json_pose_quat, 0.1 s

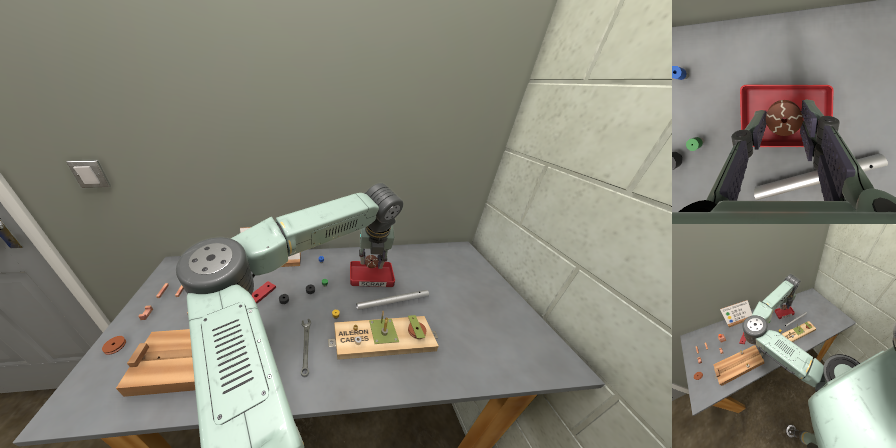R 828 -109 75, 34 -1 -94, -4 -100 0, 40. Base. Camera 246 0 549, 86 0 -51, 0 -100 0
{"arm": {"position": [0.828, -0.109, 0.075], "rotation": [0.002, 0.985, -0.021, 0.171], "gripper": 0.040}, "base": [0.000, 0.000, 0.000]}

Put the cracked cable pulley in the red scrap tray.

{"arm": {"position": [0.827, -0.110, 0.055], "rotation": [0.002, 0.985, -0.021, 0.170], "gripper": 0.035}}
